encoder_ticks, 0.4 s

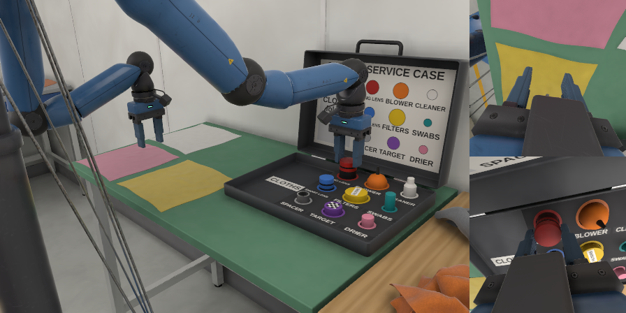R joints 9 36 55 0 -91 -10, 636 -307 75, 0 0 -100, 1 -100 0, 43. L joints -8 -13 126 0 -113 98, 336 180 104, 0 0 -100, 100 0 0, 51. Torso joints 736. Base. Camera -256 -894 498, 61 71 -36, 74 -67 -6
2155,2461,2671,2051,1012,1935,43,1961,1895,3484,2050,764,3160,51,736,0,0,2048

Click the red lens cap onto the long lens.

2156,2461,2671,2052,1014,1935,58,1960,1895,3484,2050,764,3160,51,736,0,0,2048
